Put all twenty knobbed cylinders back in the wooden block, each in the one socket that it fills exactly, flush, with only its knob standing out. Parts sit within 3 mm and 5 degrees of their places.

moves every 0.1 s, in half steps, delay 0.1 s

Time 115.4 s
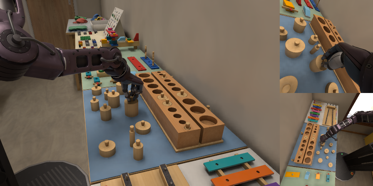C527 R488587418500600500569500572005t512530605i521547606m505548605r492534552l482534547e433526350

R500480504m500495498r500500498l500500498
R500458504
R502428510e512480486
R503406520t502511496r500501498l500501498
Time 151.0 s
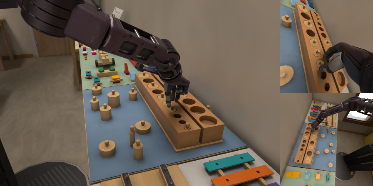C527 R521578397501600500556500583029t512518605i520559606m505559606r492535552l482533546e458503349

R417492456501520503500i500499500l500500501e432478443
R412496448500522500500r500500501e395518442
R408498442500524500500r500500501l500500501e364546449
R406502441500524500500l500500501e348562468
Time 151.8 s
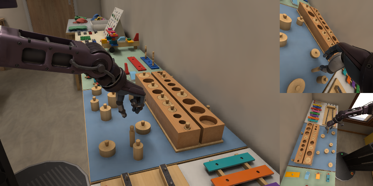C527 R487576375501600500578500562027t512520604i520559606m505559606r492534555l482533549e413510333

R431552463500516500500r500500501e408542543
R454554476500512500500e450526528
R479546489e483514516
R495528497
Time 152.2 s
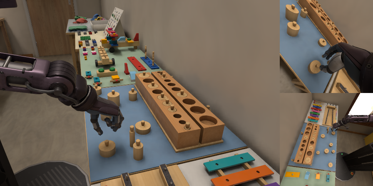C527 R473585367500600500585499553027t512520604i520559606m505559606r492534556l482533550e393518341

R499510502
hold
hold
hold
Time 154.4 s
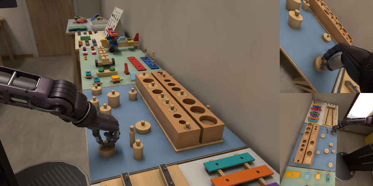C527 R473595366500600500585500552007t512527605i520547606m505547606r492534556l482533550e395522343

Rt501511496i499495497m499495497r500500497l501500498
R501500503
hold
Rr500500498l501500498
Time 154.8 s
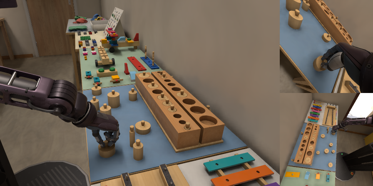C527 R473595366500600500585500552005t512528605i520545605m505546606r492534554l482533548e395522344

Rr500500498
hold
Rr500500498l500500498
hold
R501484503
R503464504r499500498l500501498
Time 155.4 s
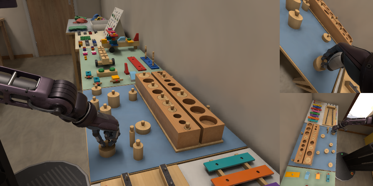C527 R473595366500600500585500552004t512529605i521545605m505546606r492534550l483533545e395522344

R506438505
R513416509500502500500e492484489
R532406516500504500500m500495497r500501499l500501499e506504501
R550410525500506500500e530512502
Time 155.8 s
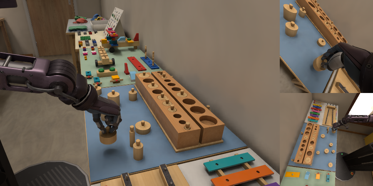C527 R475581367500600500586500551004t512529605i521545605m505546606r491534549l482534543e394518341

R572428534499508502500e563516500
R587446540499510502500
R595468544500510500500r500501499
R598482545500510500500e603516514
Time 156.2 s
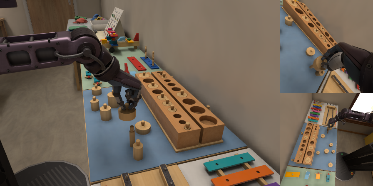C527 R490568374499600500589501546004t512529605i521545605m505546605r492535548l482535543e404522342

R600494546499510497500e605512519
R602502547499510497500
R600510546500510500500
R597514547500510500500
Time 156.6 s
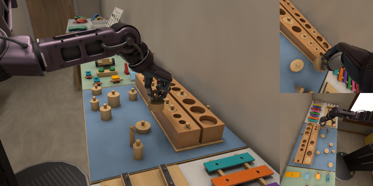C527 R511567383500600500592500540004t512529605i521545605m505546605r492535547l482535543e426525346

R597516547498510499500
R599516548499510497500
R595518544501510498500
R589522541501510498500
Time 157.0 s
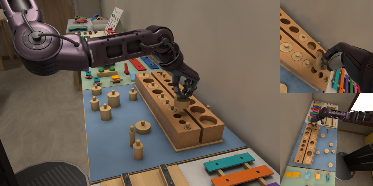C527 R531570392499600500595501533004t512529605i521545605m505546605r492535547l482535543e445526358

R567524532499508497500
R540524523
R516520513500502500500
hold
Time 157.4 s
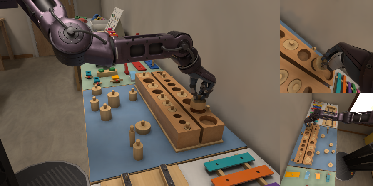C527 R544575397500600500596500528004t512529605i521545605m505546605r492535547l482535543e457525370

hold
hold
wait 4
R496498500
hold
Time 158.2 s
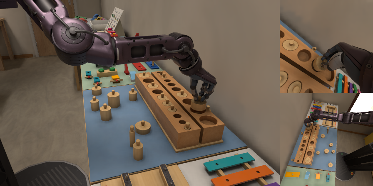C527 R544576398500600500596500528004t512529605i521545605m505546605r492535547l482535543e458526372

R497498501
hold
hold
R499502502499500497500
R496506503500500496500
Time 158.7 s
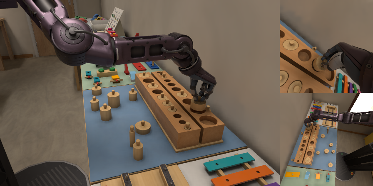C527 R544576398500600500596500528004t512529605i521545605m505546605r492535547l482535543e458526371

R496508503
R497508501
R499508502
R499508502
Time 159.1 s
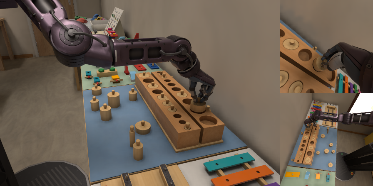C527 R544578398501600500596499528004t512529605i521545605m505546605r492535547l482535543e457526372

R499508502
R497510501
R496512503
R496514503
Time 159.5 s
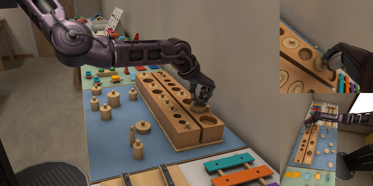C527 R544579398502600500596498528004t512529605i520544605m505546605r492535547l482535543e457527372

R499510502
R497508501
R497508501
R497508501
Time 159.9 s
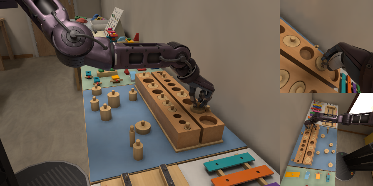C527 R544582398501600500596499528004t512529605i521545605m505546605r492535547l482535543e457527373

R499508502
R499508502
hold
R497500501
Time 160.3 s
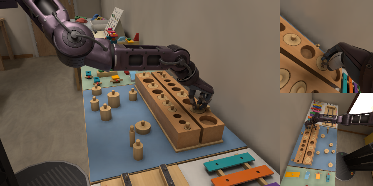C527 R544584398501600500596499528004t512529605i521545605m505546605r492535547l482535543e457528374

R497500501
hold
Rt502508497m500496498r500501500
R499500502500498500500t501503499i499498499m500498499
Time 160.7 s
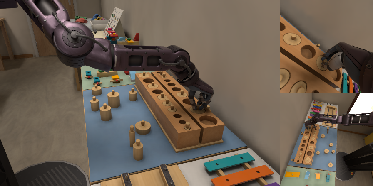C527 R544584398502600500596499528004t512529604i521545605m505547605r492535547l482535543e457528375

R499498502t500499500i500501500m500501500r500499500
R497496501500498500500t500497500i500503500m500503500r500499500
R497494501t500496500i500505500m500505500
R497480501t500489500i502513500m500512500r500500502l500500502
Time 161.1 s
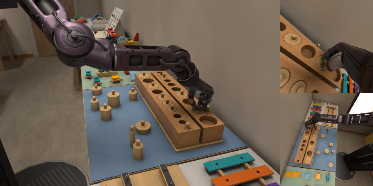C527 R544584398501600500596499529008t512527604i521547605m505549605r492535547l482535543e457528374

R496464500t500493500i500512500r500499503l500499503
R474462489500496500500i499508500m500507500r500498504l500498505
R445472476500492500500r500499505
R418484463500488500500l500500503
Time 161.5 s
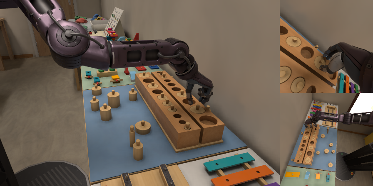C527 R541578397501600500595499531027t512519604i520559605m505559605r492534551l482533547e456527370

R402494455500488500500l500500501
R394502453499486502500r500500502l500500501
R392506452499486502500t500501500l500500501e408494438
R394508453501486503500
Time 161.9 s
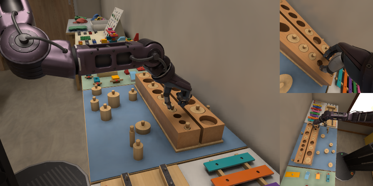C527 R521577387502600500592499539027t512519604i520559605m505559605r492534554l482533549e440527355

R394510453501486503500l501500501
R398510453499486502500
R404510456499488502500
R423514466499490502500
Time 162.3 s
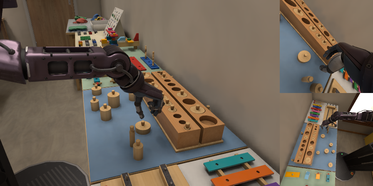C527 R500579377501600500588499548026t512520604i520559605m505559605r492534555l482533550e420523344

R446516477499492502500
R473512491
hold
hold
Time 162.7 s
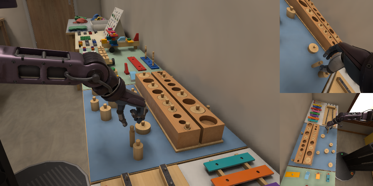C527 R490581373500600499585500552026t512520604i520559605m505559605r492534555l482533550e410519340

hold
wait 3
R503500504
hold
hold
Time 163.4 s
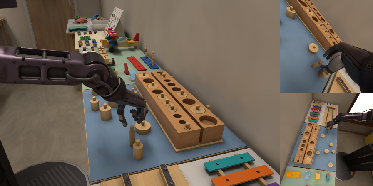C527 R490581373500600499586500552026t512520604i520559605m505559605r492534555l482533550e411519340

hold
R501514503t500505500i500496500m500495500
R501528503
R501530503i500496500m500495500
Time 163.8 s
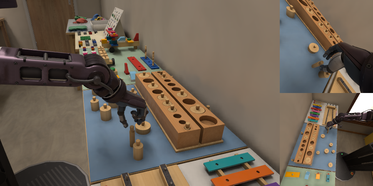C527 R491583373500600499586500552022t512522604i520557605m505557605r492534555l482533550e411520340

R501520503t500504500i500496500m500495500
R498510504t500504500i500496500m500495500
Rt500504500i500496500m501495500
R499500502t500504500i500495500m501495500
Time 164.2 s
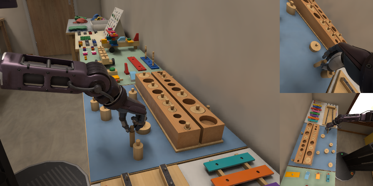C527 R491587373500600499586500552012t513527604i520552605m505551605r492534555l482533550e412521341

Rt500504500i500495500m500495500
Rt500501500i500495500m500499500
Rt500499500i500495500
Rt500505498i499499499m500497498
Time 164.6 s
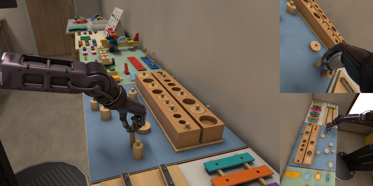C527 R491587373500600499586500552007t513528605i520548606m505548606r492534555l482533550e412521341

Rt501509497i499499498m500496498r500500498l500500498
Rt501508498i499500499
Ri500498499r500500497l500500498
R500496504l500500498
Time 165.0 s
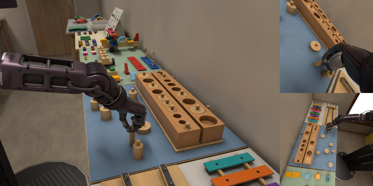C527 R491587373500600499586500552006t513530604i520548605m506548605r492534553l482533548e412521341

R501480507r500500498
R503460513
R510446539
R517440569
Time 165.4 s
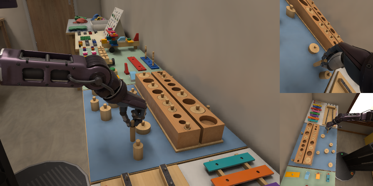C527 R491582374500600499586500552006t513530604i520548605m506548605r492533551l482533546e411520341

R524444593t500506498r500501499l500501499
R527454606i499497499
R527464610t500507498m499496499
R527468610i499496499r499501499l500500499
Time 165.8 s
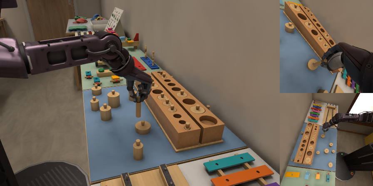C527 R496572393500600499586500552006t513530604i520548605m506548605r492534551l482534546e418525345

R528470613r499501498
R527474610m500495498l500500499e567534568
R528476613e568528573
R526480612e579506560
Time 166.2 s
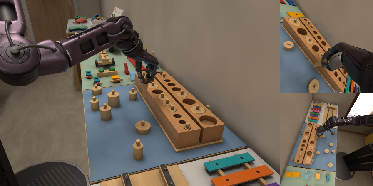C527 R501566415500600499586501552005t513530604i520547605m505547606r491535549l482534545e432532357

R527480615e592484549
R526482612e595472551
R527484610e585474561
R527486610e567486579
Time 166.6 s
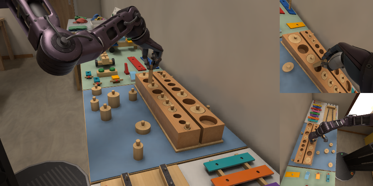C527 R507562438500600499586501552005t513530604i520547605m505547606r491535549l482534544e450530369

R526488612e556490589
R525490614e544494599
R526496612t499508498i499497499
R526502612
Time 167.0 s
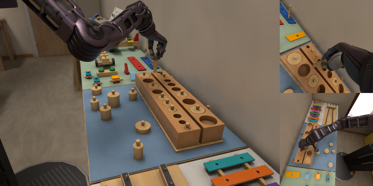C527 R513560461500600499586501552005t513530604i520547605m505547606r491535549l482534544e462528387

R523514608
R521526596
R512536564
R503538533
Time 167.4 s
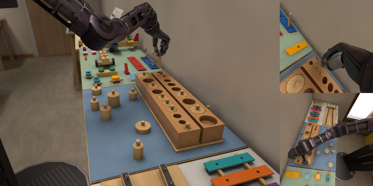C527 R519564482500600499586501552005t513530605i520547605m505547606r491535549l482534544e465527410

R499526511503500499500
hold
hold
hold
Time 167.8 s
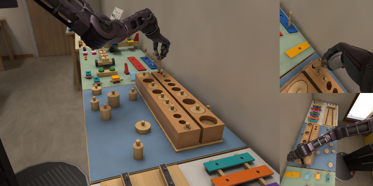C527 R519568484500600500586500552005t513530605i520547605m505547606r491535549l482534544e464527415

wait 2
R496498498
R495498497
hold
R496498498
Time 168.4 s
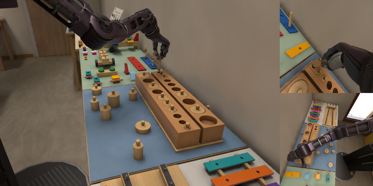C527 R519568484500600500586500552005t513530605i520547605m505547606r491535549l482534544e463527414

hold
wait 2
R497502501496500495500
R496508503493500492500
R495510502
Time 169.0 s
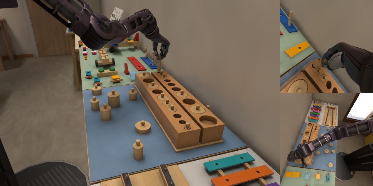C527 R519568484502600498586500552005t513530605i520547605m505547606r491535549l482534544e463527414

R496512500
R498510499
R498510499
R497510501
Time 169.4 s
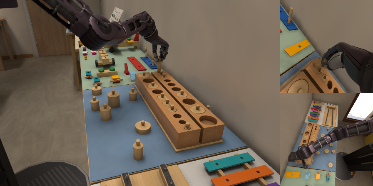C527 R518571484503600497586499552005t513530605i520547605m505547606r491535549l482534544e462528415

R497510501
R497510501
R498510499
R497510501
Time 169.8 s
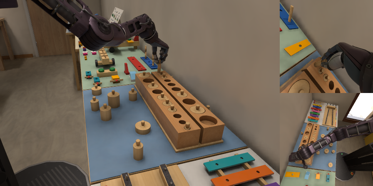C527 R518573484503600497586499552005t513530605i520547605m505547606r491535549l482534544e462528415

R497510501
R497510501
R498510499
R497510501
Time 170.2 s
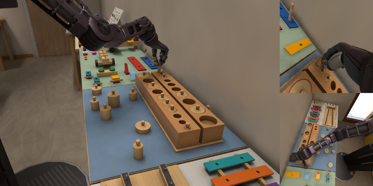C527 R518576484503600497586499552005t513530605i520547605m505547606r491535549l482534544e461529416

R497510501
R497510501
R498510499
R498510499
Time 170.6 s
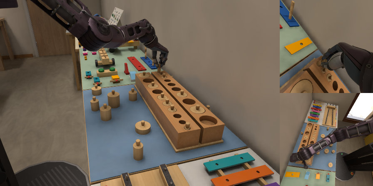C527 R518578484503600497586499552005t513530605i520547605m505547606r491535549l482534544e461529416

R498510499
R497510501
R497510501
R497510501
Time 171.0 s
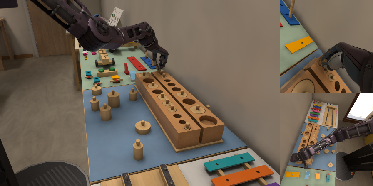C527 R518581484503600497586499552005t513530605i520547605m505547606r491535549l482534544e460530417

R498510499
R498510499
R497510501
R497510501
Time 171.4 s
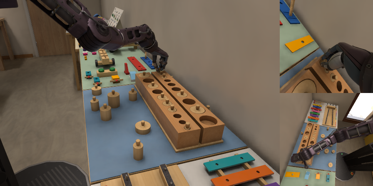C527 R518583484503600497586499552005t513530605i520547605m505547606r491535549l482534544e460530417

R497508501t499507497i500498499m500495497
hold
R498502499
R498502499
